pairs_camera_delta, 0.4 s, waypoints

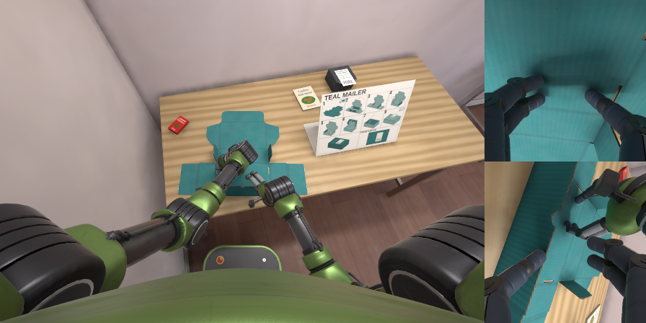R 46 89 916, -43 -25 87, -39 -81 -43, 47, tips 0 -31 145, 12 33 147, -12 33 146. L -54 37 1036, 2 28 96, -100 4 1, 47, tips 0 32 146, 12 -33 147, -12 -31 147. Base. Head 0 64. Camera 1747, 0 -44 -90

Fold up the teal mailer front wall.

R: position x=+47 y=+57 z=-40 rotation rx=-4.6 ry=+2.6 rz=-0.8 grip=+26 thumb thumb_x=+0 thumb_y=-15 thumb_z=+1 index index_x=+0 index_y=+10 index_z=+0 middle middle_x=+0 middle_y=+10 middle_z=+1 | L: position x=-2 y=+9 z=+13 rotation rx=-0.2 ry=+1.4 rz=-0.3 grip=+13 thumb thumb_x=+0 thumb_y=+9 thumb_z=+2 index index_x=+0 index_y=-7 index_z=+2 middle middle_x=+0 middle_y=+0 middle_z=+0 | base forward=+0 left=+0 turn_left=+0.0
